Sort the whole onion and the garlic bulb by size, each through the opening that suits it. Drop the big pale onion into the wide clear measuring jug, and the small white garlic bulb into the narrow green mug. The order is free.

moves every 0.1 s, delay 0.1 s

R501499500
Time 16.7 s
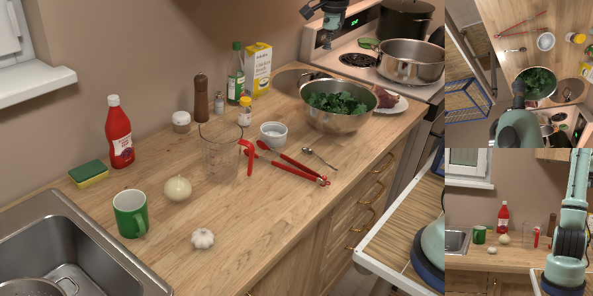C535 R570595502500600500426500567040e605524417

R498501498
R492504494
R481509489
R471514483500501500500
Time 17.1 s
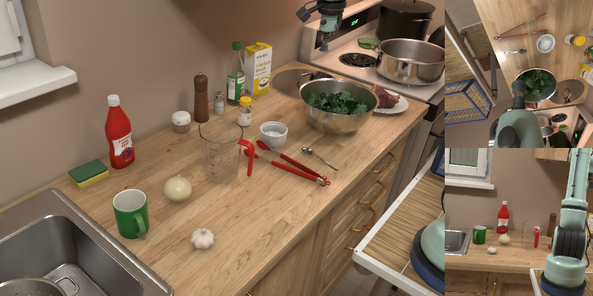C535 R567596500500600500426500567040e605524417

R464518478500502500500
R462521476500503500500
R462523475500503500500
R463522475500503501500
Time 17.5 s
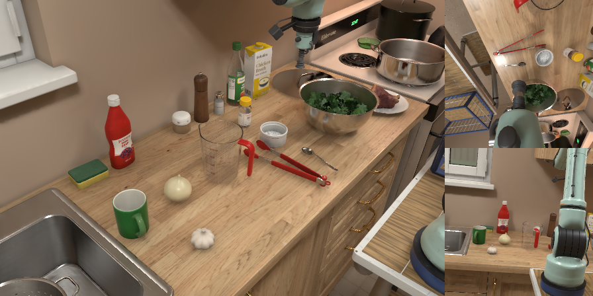C535 R551605491501600500428501570040e599525416

R463522475500504501500
R462522475500504500500
R461521476500504500500
R461520477500504501500
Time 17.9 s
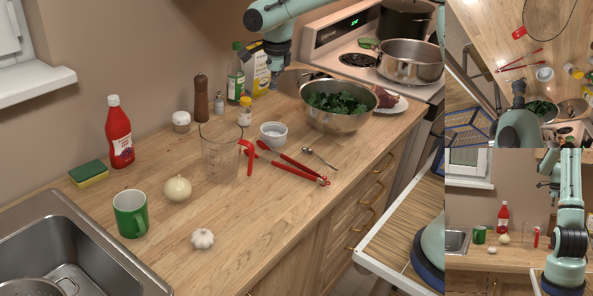C535 R533615481501600500432500574040e591528416

R460518477500504501500
R459517478500504500500
R457516479500504500500e474514503
R457515479500504501500
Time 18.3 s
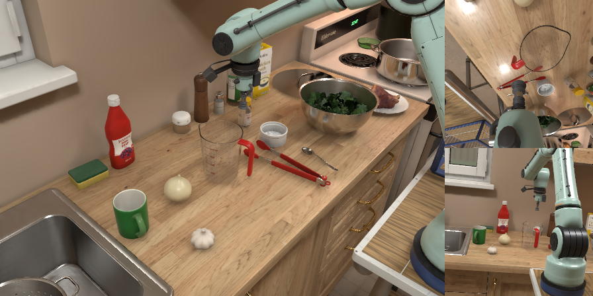C535 R514624472501600500437500578040e580533417

R457514480500504501500
R457515481500504500500
R458518482500504500500
R459521483500504501500
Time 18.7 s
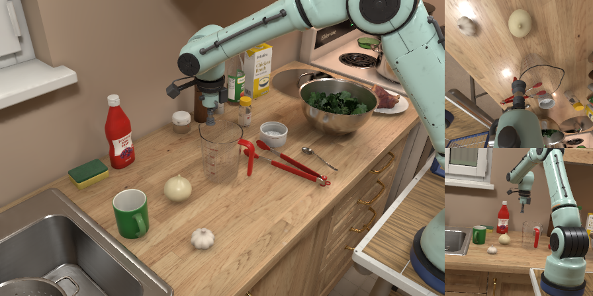C535 R494631464501600500442500582040e567541417

R464527484500503501500
R469533486500502501500
R478534490
R488532495
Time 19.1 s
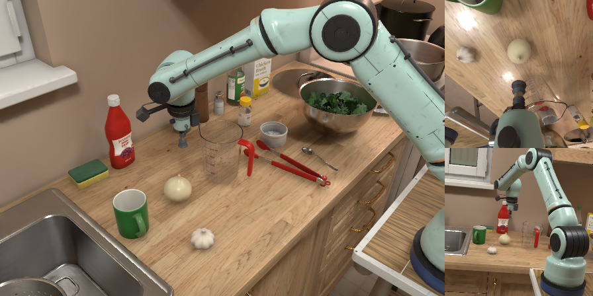C535 R478645458500600500446500584040e553552417

R496524497
R500515499500501500500
R502507500
R502502501
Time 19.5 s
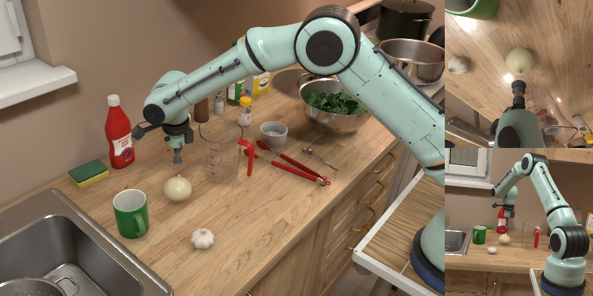C535 R475654457500600500446500584040e548559418

hold
hold
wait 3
R502497500
hold
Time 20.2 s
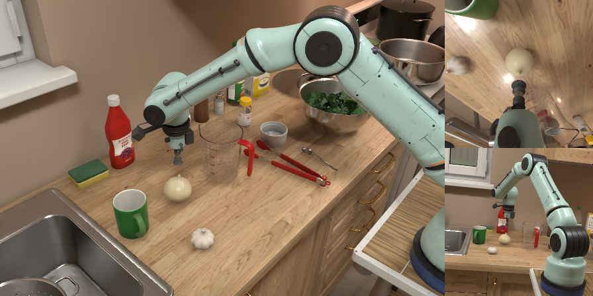C535 R475655457500600500446500584040e548559418

R502498500
hold
hold
R502504500
R502511500
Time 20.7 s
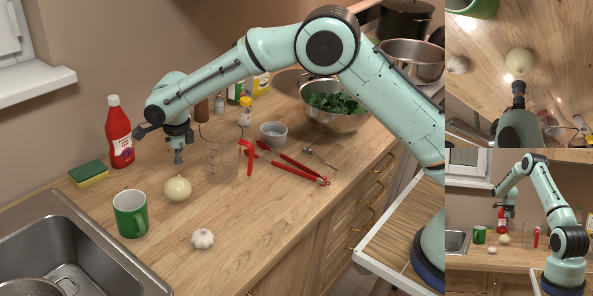C535 R476655457500600500446500584040e548559418

R502519500
R502523500
R502519500
R501514500
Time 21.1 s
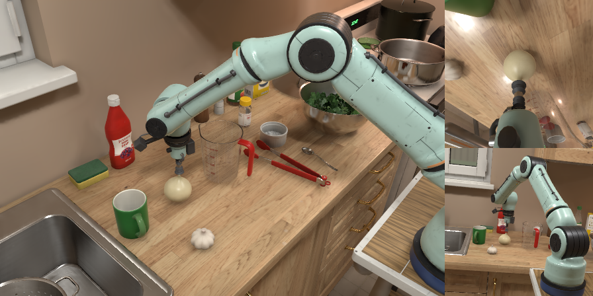C535 R476664457500600500446500584040e546562418

R501509500
R501505500
R501502500
hold
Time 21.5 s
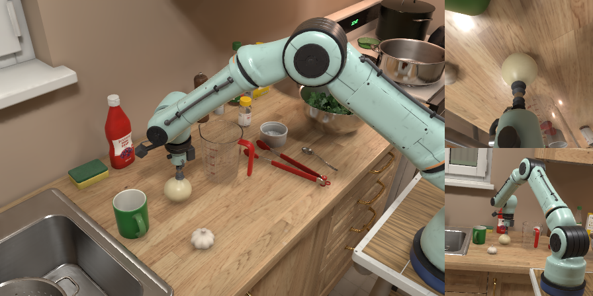C535 R476668457500600500446500584040e544565419

R501500500500500500460
hold
R502499500
hold
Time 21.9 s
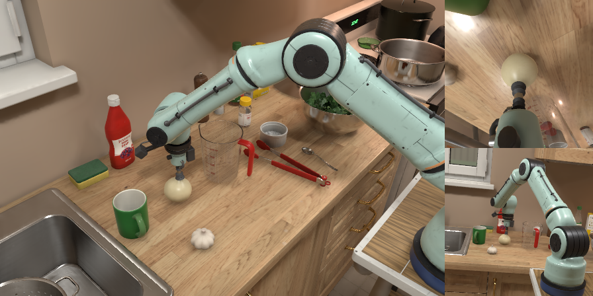C535 R476668457500600500446500584000e544565419

hold
hold
hold
hold
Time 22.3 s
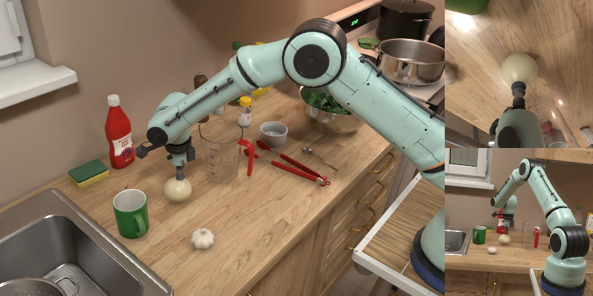C535 R476668457500600500446500584000e544565419

R501491500
R501481500
R502467502
R504455503
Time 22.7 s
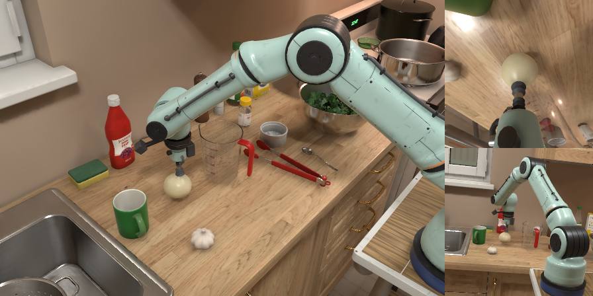C535 R476663457500600500446500584000e545563419

R508449506
R511449510
R516452515
R521456519
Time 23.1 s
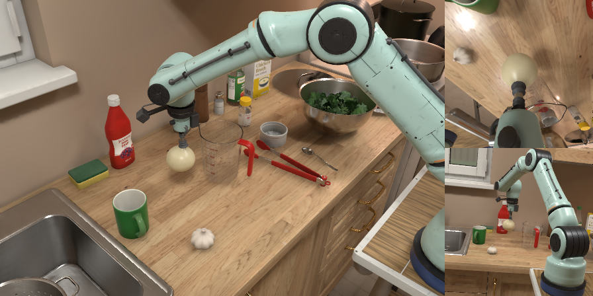C535 R479642460500600500446500584000e552554418

R526462524
R530468528
R533477532
R534486533
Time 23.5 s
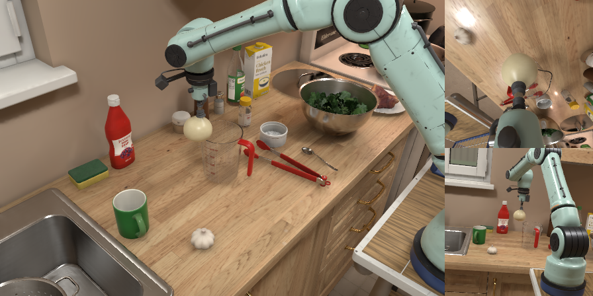C535 R491626471500600500446500584000e562545420

R530495529
R525501524
R516504516
R509505508
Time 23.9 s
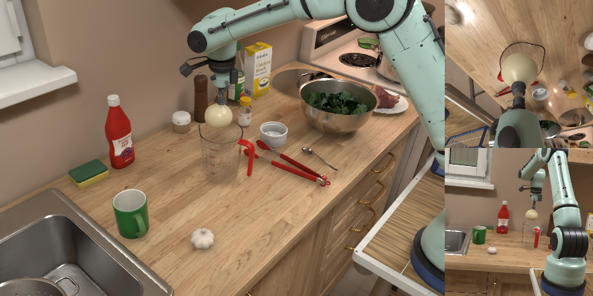C535 R504625483500600500446500584000e569542424

R504503502
hold
hold
R501506501
R501515501
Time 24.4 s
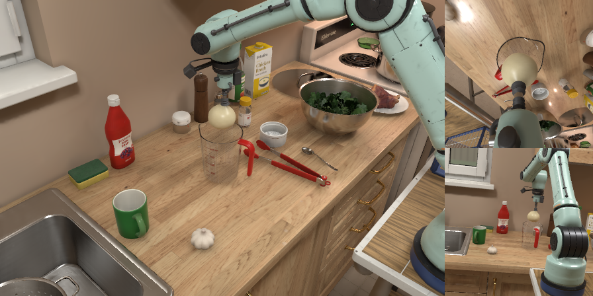C535 R505627484500600500446500584000e569542425

R502527500
R502535499
R501539500
R501540500
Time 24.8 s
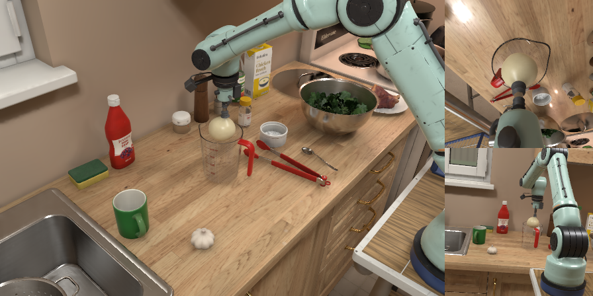C535 R505638484500600500446500584000e566546427

R501540500
R501539499e489516511
R501534499e491515510
R502526500e491512506
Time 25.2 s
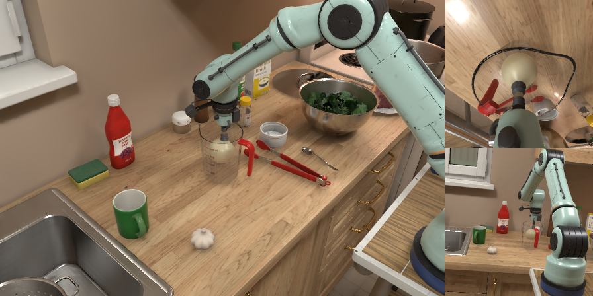C535 R505657484500600500446500584000e560553431

R502517500
R501510500500500501530
hold
hold
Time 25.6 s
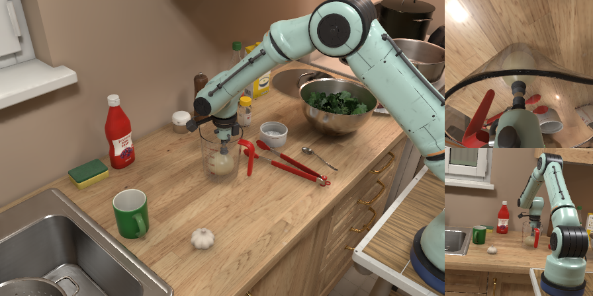C535 R505666484500600500446500584000e558557433

hold
hold
hold
R502491500
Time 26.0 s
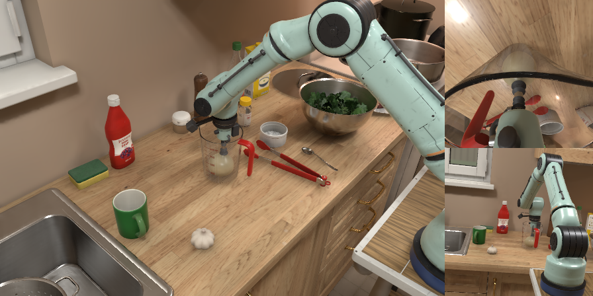C535 R505666484500600500446500584040e558557433

R501480500
R501465500
R501455497
R500455487
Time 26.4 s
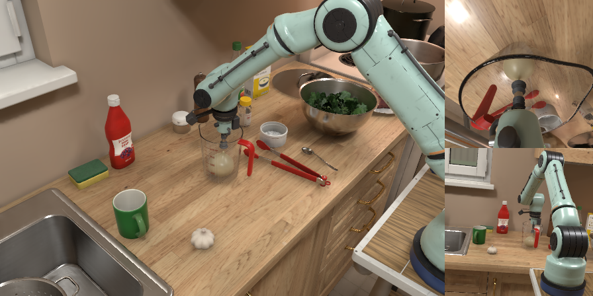C535 R505658484500600500446500584040e561553432

R498462476
R496473463
R495484452
R494494447
